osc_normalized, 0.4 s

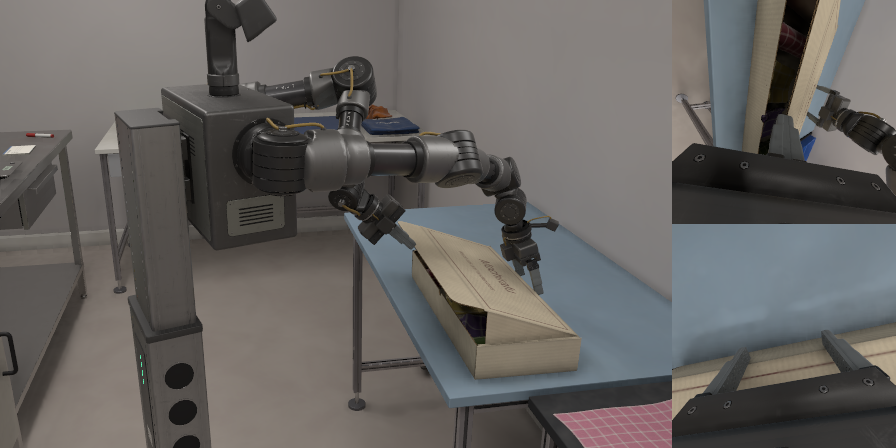R 735 -202 81, 29 -10 -95, -31 -95 0, 100. L 466 -73 183, 70 -23 -67, 64 -21 74, 0. Base. Camera -361 -1350 776, 42 84 -34, 90 -44 -1

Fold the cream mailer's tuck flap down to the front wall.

[-0.015, 0.003, -0.004, 0.008, 0.001, 0.005, -0.83, -0.006, -0.001, -0.060, 0.010, -0.005, 0.010, 0.97, 0.000, 0.000, 0.000]
